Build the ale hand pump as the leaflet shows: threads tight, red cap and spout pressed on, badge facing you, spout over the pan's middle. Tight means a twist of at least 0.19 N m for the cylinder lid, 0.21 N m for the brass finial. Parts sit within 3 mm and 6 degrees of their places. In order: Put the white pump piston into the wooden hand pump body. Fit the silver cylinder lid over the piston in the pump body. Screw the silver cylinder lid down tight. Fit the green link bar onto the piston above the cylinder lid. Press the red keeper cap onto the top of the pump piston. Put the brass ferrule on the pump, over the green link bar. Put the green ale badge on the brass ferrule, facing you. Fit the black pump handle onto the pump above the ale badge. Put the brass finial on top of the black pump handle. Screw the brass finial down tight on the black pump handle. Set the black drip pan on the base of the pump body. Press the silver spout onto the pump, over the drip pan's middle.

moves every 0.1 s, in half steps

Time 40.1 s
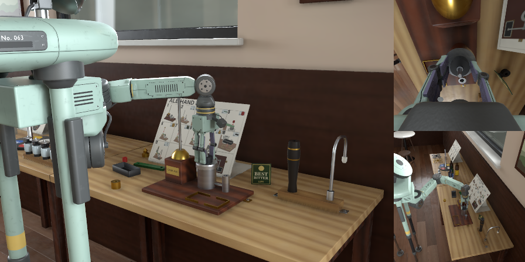C513 R506598584500600500562500578047e416543577

R500500500500386500500
R500500500500384500500
R500500500500386500500
R500500500500386500500
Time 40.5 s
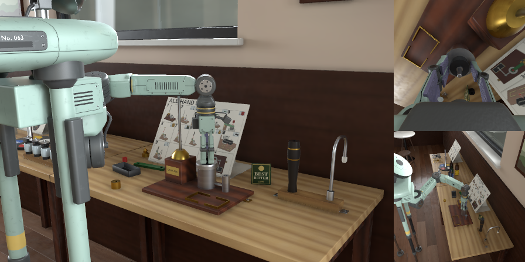C513 R506598584500600500484500599047e416537575

R500500500500388500500
R500498500500386500500
R500500500500386500500e498500500
R500500500500386500500e498510504
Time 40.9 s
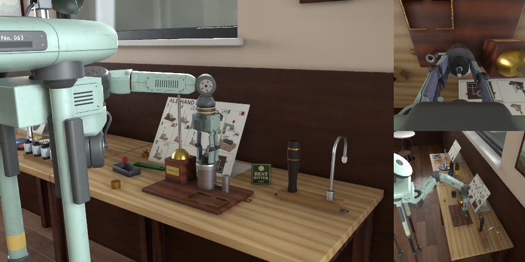C513 R506598584500600500416500555047e416533574

R500502500500386500500
R500498500500388500500e498500500
R500498500500388500500e498506502
R498502500500386500500
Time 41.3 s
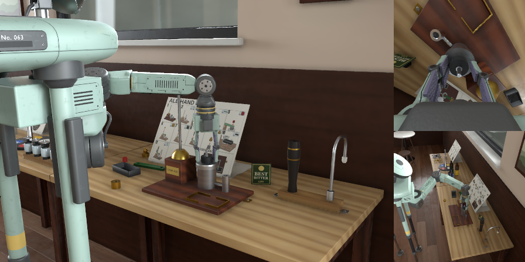C513 R506598584500600500403500475047e416534574

R500500500500386500500e500502500
R500498500500386500500e500508502
R500500500500388500482
R500500500500426500500
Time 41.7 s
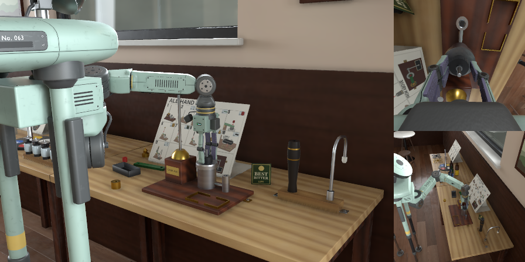C513 R506598584500600500450500413046e416532574

R500500498500470500500
hold
hold
hold
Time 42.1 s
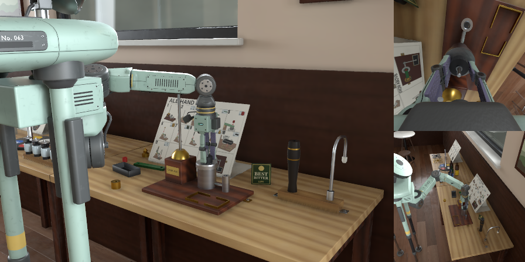C513 R506598584500600500456500410039e416531573

R498502500500504500500
R498502500500540500500
R498502500500588500500
R498502500500616500500
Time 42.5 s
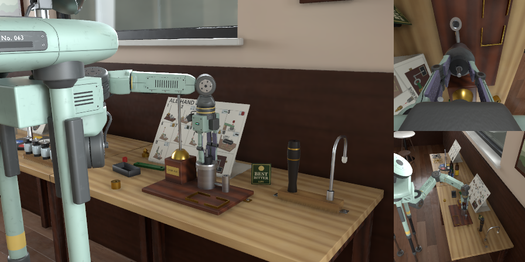C513 R506598584500600500424500435038e416533574

R498502500500622500500
R498502500500626500500
R498502500500624500500e501536510
R498502498500626500500
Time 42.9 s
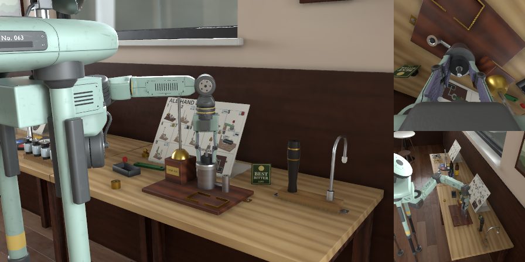C513 R506598584500600500402500519038e416540576

R498502498500626500500
R498502498500626500500
R498500498500624502500
R498500498500624502500
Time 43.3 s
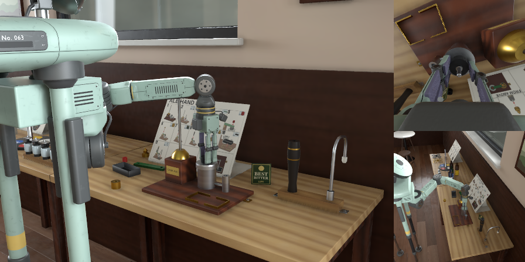C513 R506598584501600500453500588038e416545577

R498500498500624500500
R498500498502626500500
R498500498502624500500
R498500498502624502500
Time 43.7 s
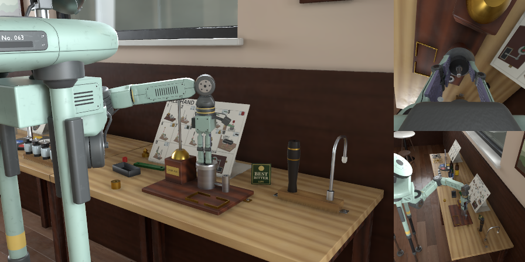C513 R506598584501600500540500592038e416549578

R498500498502628500500
R496500498502626500500e502522502
R496500498502624500500e500512502
R496500500500626500500e496486498
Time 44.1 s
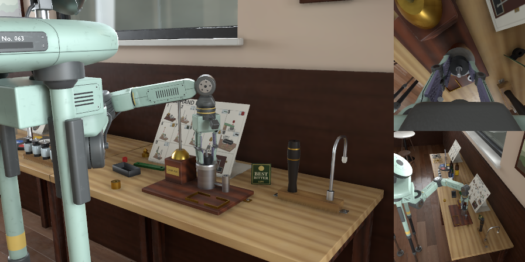C513 R506598584500600500597500525038e417552578

R496500500500624500500
R496500500500624500500
R498500500500624500500
R498500500500622500500
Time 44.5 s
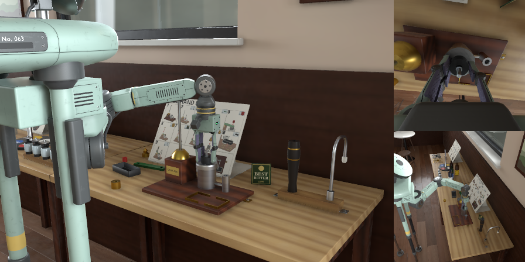C513 R506598584500600500580500440038e417552578

R498500500500620500500
R498500500500584500500
R498500500500538500500
hold
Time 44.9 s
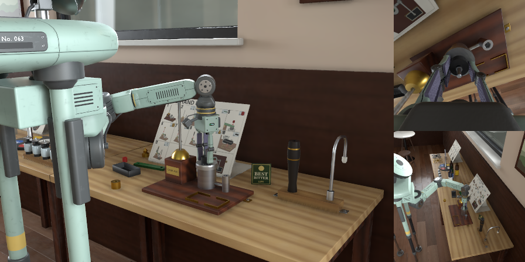C513 R506598584500600500543500410038e417554579

hold
R498500500500502500510
R498500500500502500509
hold
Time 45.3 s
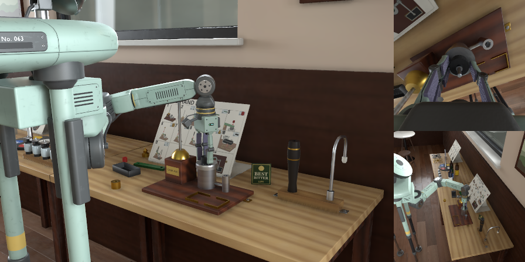C513 R506598584500600500542500409047e417554579

hold
R500500500500480500500
R500500500500434500500
R500500500500398500500
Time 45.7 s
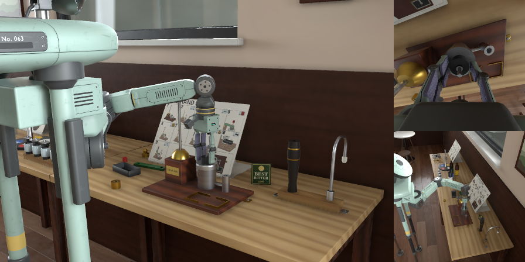C513 R506598584500600500568500427047e417553579

R500500500500380500500
R500500500500380500500
R500500500500376500500
R500500500500378500500
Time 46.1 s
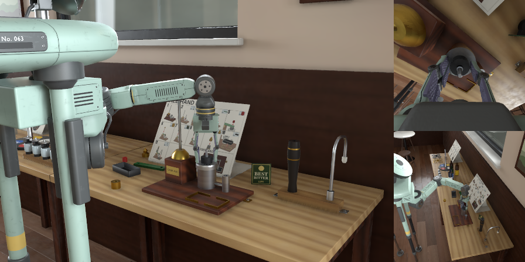C513 R506598584500600500600500507047e416549578

R500498500498380500500
R500498500500378500500e498486498
R500500500500380500500
R500502500500376500500
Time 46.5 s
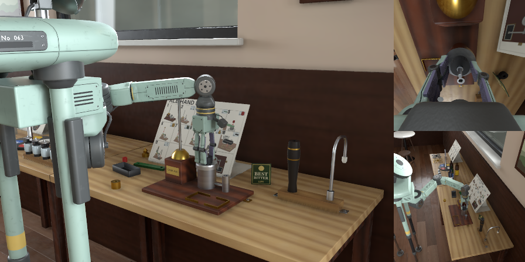C513 R506598584500600500557500582047e416546577

R500500502500378500500
R500500500500378500500
R500500500500378500500
R500500500500378498500
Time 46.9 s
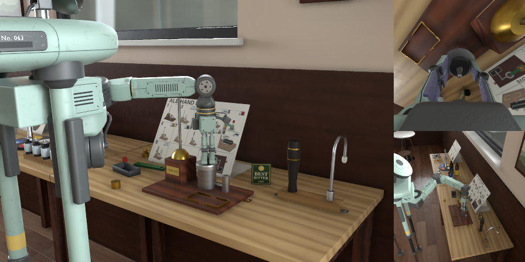C513 R506598584500600500472500596047e416541576

R500500500500376500500
R500498500500376500500
R500498500500376500500
R500500500500376500500
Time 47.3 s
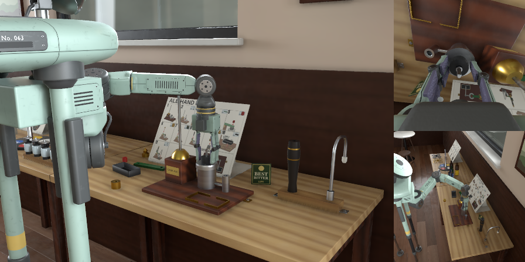C513 R506598584500600500407500538047e416534574

R500500500500380500500e500492498
R500500500500378500500e498506502
R500502500500380500500
R500500500500380500500e498506502
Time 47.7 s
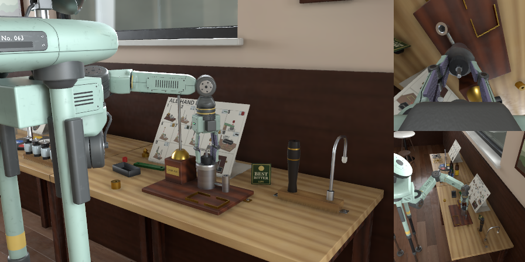C513 R506598584500600500413500451047e416532574

R500498500500380500500
R500502500500398500482e498494498
R500498500500444500500
hold
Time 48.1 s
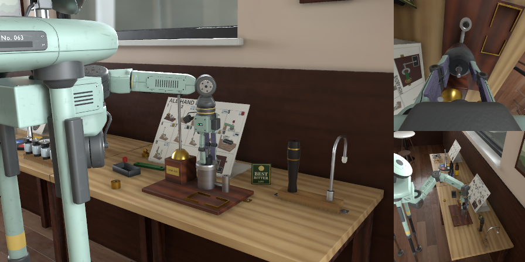C513 R506598584500600500455500411041e416532574

R500500500500496500500
R498500498500500500500
hold
hold
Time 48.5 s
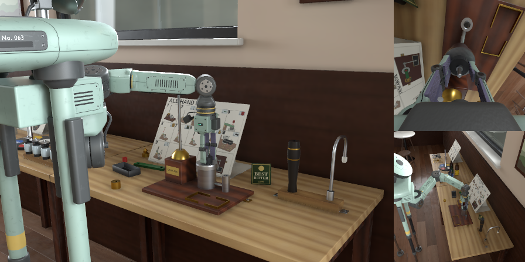C513 R506598584500600500455500411039e416532574

hold
R498500500500520500500
R498500498500566500500
R498500498500606500500
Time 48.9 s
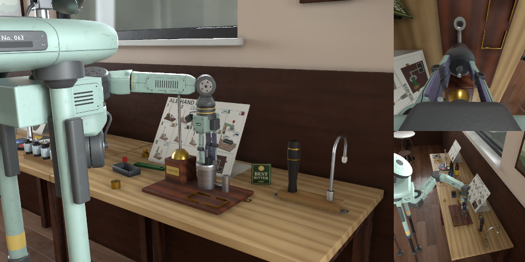C513 R506598584500600500430500428039e416533574

R498500498500622500500
R498500498500622500500
R498500498500622500500
R498500498500624500500
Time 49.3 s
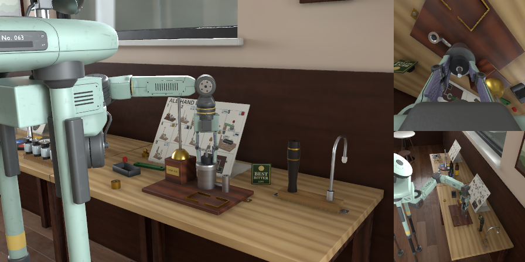C513 R506598584500600500400500508039e416539576

R498500498500626500500
R498500498500626500500e501534508
R498500498500628502500
R498500498500624502500
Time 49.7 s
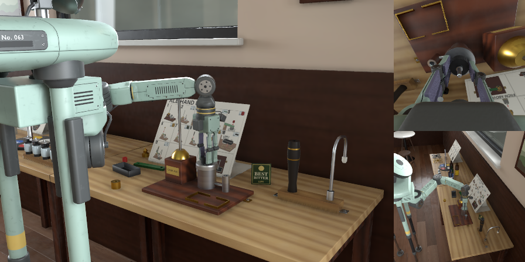C513 R506598584500600500446500584039e416545577

R498500500500624502500
R498500500500624500500
R496500500500624500500
R498500500500624500500
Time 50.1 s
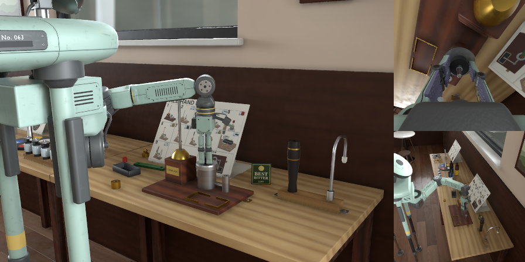C513 R506598584501600500532500595039e416549578

R498500500502626502500
R498500500502624500500
R498500500502624500500
R498500500500624500500e498492498
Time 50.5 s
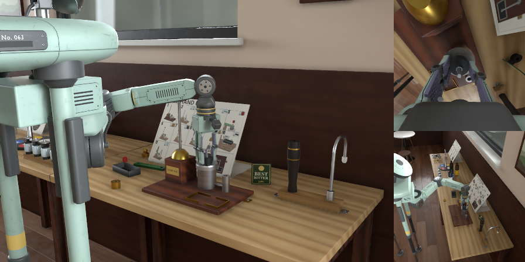C513 R506598584500600500594500534039e417552578

R498500500500624500500
R498500500500622500500
R498500500500622500500
R498500500500620500500
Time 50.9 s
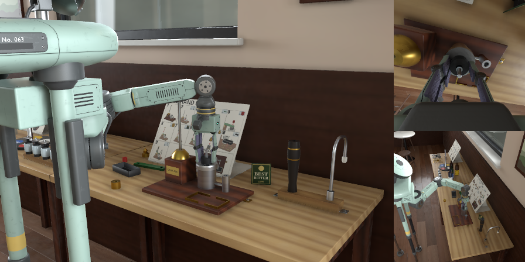C513 R506598584500600500585500448039e417552578

R498500500500622500500
R498500500500604500500
R498500500500560500500
hold
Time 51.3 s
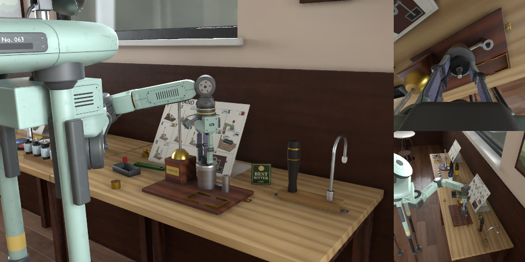C513 R506598584500600500541500409039e417555579

hold
R498500500500500500510
R498500500500500500508
hold
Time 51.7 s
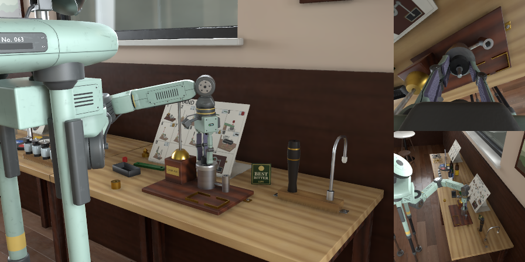C513 R506598584500600500541500409045e417555579

R500500500500498500500
R500500500500496500500
R500500500500462500500
R500500500500420500500
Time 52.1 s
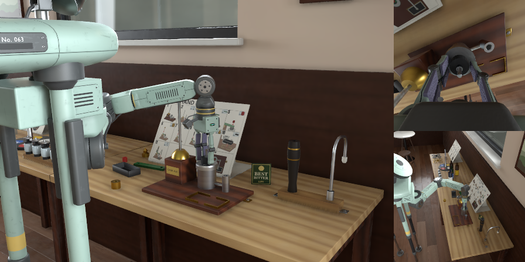C513 R506598584500600500558500418047e417554579

R500500500500396500500
R500500500500390500500
R500500500500388500500
R500500500500390500500
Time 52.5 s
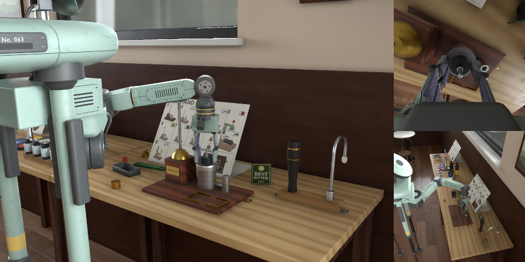C513 R506599584500600500599500485047e416551578

R502500500500390500500
R500500500500390500500
R500498500500388500500
R500500500500388498500
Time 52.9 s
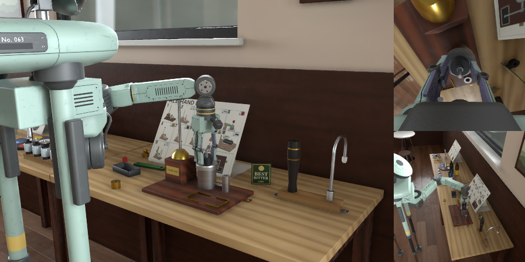C513 R506598584500600500579500561047e416547578

R500500500500388498500
R500500500498388500500
R500500500498388500500
R500500500500388500500e498486498
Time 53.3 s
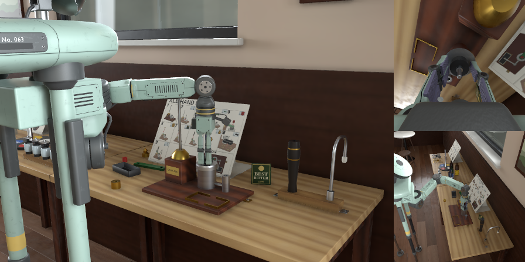C513 R506599584500600500509500600047e416543577

R500498500500388500500
R500500500500388500500
R500500500500388500500
R500500500500392500482
